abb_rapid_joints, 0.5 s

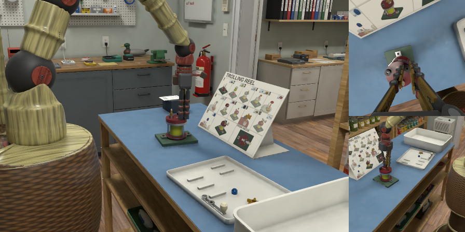R joints -14 26 31 78 0 45 -139, 649 152 131, 0 0 -100, -46 -89 0, 16. Torso joints 269. Camera -143 -969 553, 53 79 -30, 84 -55 2
MoveAbsJ [-13.6,25.6,30.5,78.4,0.3,44.9,-139.2], vmax, fine, tool0;
g_MoveTo 16.3;
Set_torso [269.3];

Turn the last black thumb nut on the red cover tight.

MoveAbsJ [-13.6,25.6,30.5,78.4,-0.1,44.9,-86.8], vmax, fine, tool0;
g_MoveTo 9.4;
